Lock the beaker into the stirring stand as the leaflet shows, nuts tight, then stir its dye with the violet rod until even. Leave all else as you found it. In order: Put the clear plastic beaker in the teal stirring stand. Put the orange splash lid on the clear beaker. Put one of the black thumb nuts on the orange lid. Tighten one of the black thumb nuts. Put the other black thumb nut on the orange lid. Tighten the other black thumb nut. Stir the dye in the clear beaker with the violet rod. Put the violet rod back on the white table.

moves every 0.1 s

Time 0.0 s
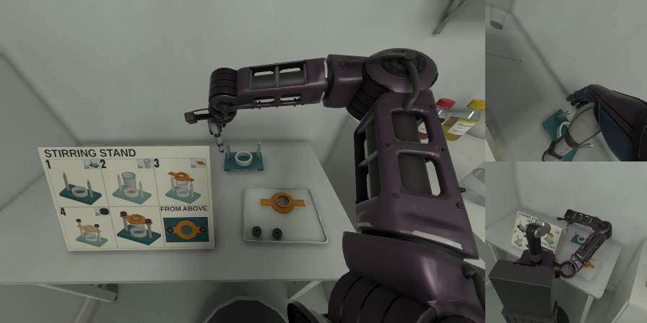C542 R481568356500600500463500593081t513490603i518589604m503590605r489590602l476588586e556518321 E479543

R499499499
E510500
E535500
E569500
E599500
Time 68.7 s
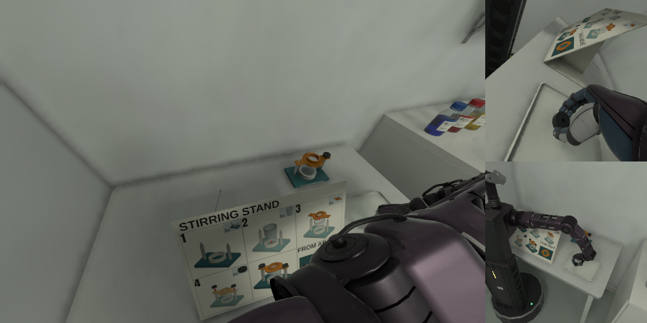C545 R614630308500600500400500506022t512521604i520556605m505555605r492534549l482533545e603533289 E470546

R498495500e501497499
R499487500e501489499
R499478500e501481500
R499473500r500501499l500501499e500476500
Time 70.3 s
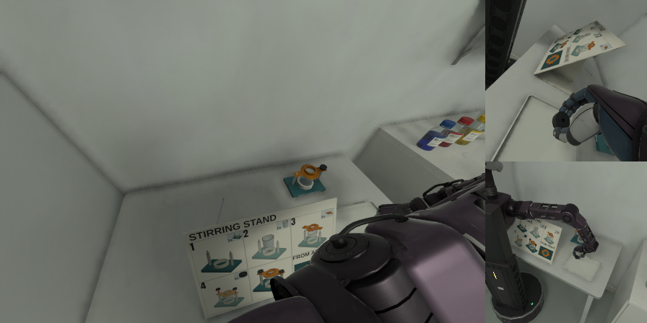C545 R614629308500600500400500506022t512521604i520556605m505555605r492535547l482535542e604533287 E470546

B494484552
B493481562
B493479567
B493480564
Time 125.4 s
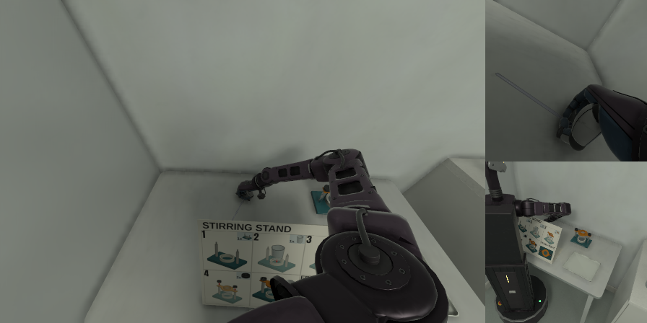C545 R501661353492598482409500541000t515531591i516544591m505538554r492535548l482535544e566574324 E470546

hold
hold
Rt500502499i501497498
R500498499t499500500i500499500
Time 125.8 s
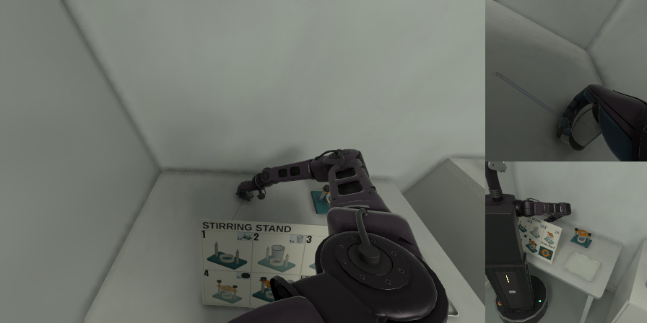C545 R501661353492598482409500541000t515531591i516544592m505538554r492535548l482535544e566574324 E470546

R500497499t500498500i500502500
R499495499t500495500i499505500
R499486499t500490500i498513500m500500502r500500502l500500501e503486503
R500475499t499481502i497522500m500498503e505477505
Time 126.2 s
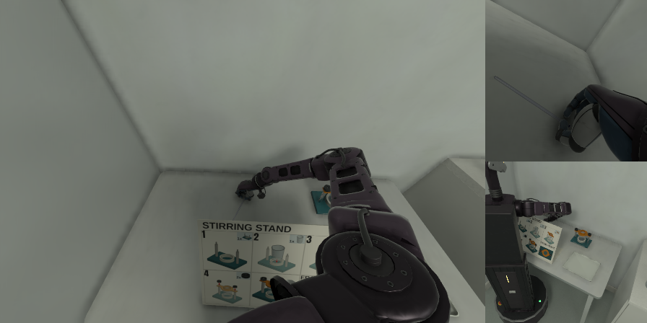C545 R501659353492598482409500541004t514526591i515549592m505538554r492535549l482535544e567572325 E470546

R500467499t497484501i497519500m500499506r500497503l501498503
R499463497501500499500t498490499i499512499m500500506r500498503
R499462493503500498500r500499503l500499502
R499463490505500497500t501498499m500500503r500500502l500500501e513470497
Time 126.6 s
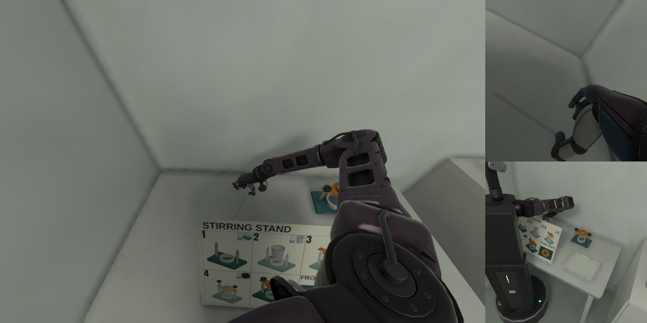C545 R501644353493599485409500541029t512511591i513568591m505537561r492533552l482533547e570559326 E470546

R499471486507499496500r500500502l500500501e514480494
R499480483508500496500l500500501e517494490
R499485482510500496500l500500501e516503489
R499489487508500497500r500500501l500500502e511503492
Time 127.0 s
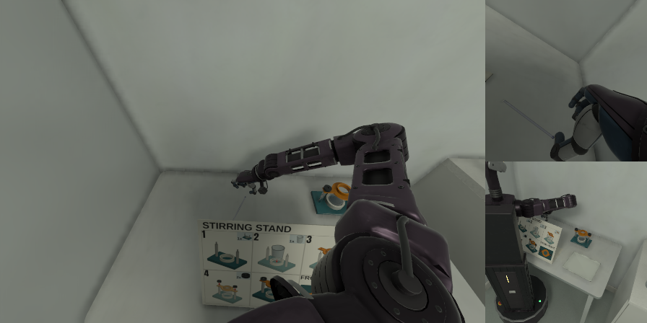C545 R502635347499600496409500541030t513510591i513569591m505536562r492533554l482533548e577555323 E470546

R499494494504500498500
Rr500501501
hold
hold
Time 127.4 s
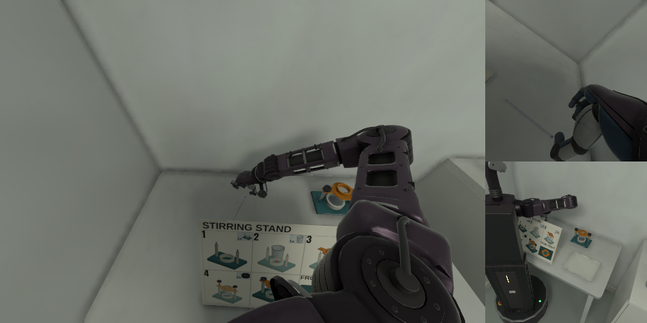C545 R502634346500600500409500541030t513510591i513569591m505536562r492534555l482533550e578555322 E470546

hold
hold
hold
hold
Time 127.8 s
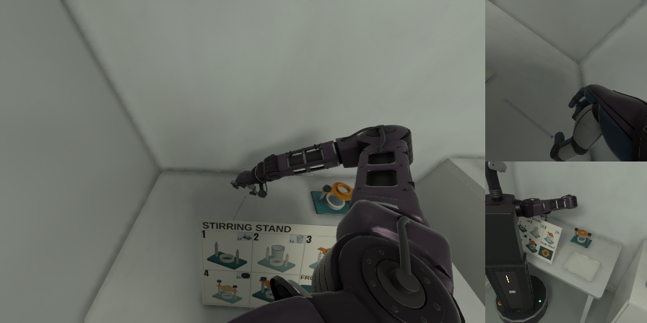C545 R502634346500600500409500541030t513510591i513569591m505536562r492534555l482533550e578555322 E470546

hold
hold
hold
hold
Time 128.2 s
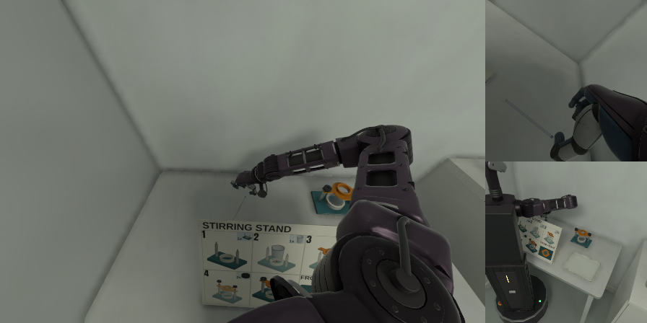C545 R502634346500600500409500541030t513510591i513569591m505536562r492534555l482533550e578555322 E470546

hold
hold
hold
hold
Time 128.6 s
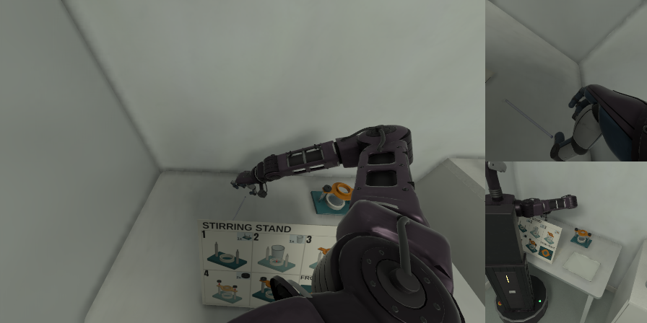C545 R502634346500600500409500541030t513510591i513569591m505536562r492534555l482533550e578555322 E470546

done
